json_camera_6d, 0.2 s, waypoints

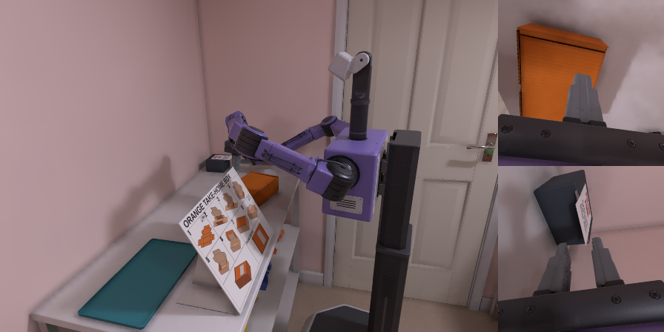R -43 -51 1865, -87 5 48, -20 -95 -26, 30. L -57 7 1430, -1 92 38, -87 -20 45, 0. Base. Camera 671, -4 -94 -34
{"right": {"position": [-0.043, -0.051, 1.865], "rotation": [-0.445, 0.322, -0.836, -0.199, -0.945, -0.258], "gripper": 0.030}, "left": {"position": [-0.057, 0.007, 1.430], "rotation": [-0.494, 0.325, -0.807, -0.870, -0.200, 0.452], "gripper": 0.000}, "base": [0.000, 0.000, 0.000]}

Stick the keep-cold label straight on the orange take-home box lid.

{"right": {"position": [-0.043, -0.049, 1.866], "rotation": [-0.437, 0.326, -0.838, -0.197, -0.944, -0.265], "gripper": 0.030}, "left": {"position": [-0.057, 0.009, 1.431], "rotation": [-0.494, 0.325, -0.807, -0.870, -0.199, 0.452], "gripper": 0.000}, "base": [0.000, 0.000, 0.000]}
